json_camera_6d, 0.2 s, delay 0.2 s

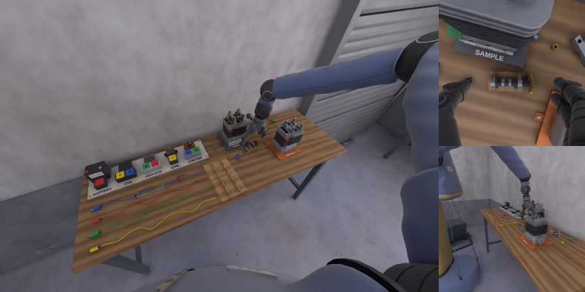R 199 -40 1003, -6 55 83, 82 -45 36, 142, tips 0 -83 177, 15 82 178, -15 82 178. Base. Head -4 47. Camera 800, 0 -67 -74
{"arm": {"position": [0.199, -0.040, 1.003], "rotation": [-0.568, -0.703, 0.429, 0.821, -0.447, 0.356], "gripper": 0.142, "thumb": [0.000, -0.083, 0.177], "index": [0.015, 0.082, 0.178], "middle": [-0.015, 0.082, 0.178]}, "base": [0.000, 0.000, 0.000], "head": [-0.063, 0.829]}

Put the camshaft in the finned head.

{"arm": {"position": [0.200, -0.033, 1.008], "rotation": [-0.571, -0.705, 0.420, 0.818, -0.447, 0.361], "gripper": 0.142, "thumb": [0.000, -0.083, 0.177], "index": [0.015, 0.082, 0.178], "middle": [-0.015, 0.082, 0.178]}, "base": [0.000, 0.000, 0.000], "head": [-0.060, 0.828]}
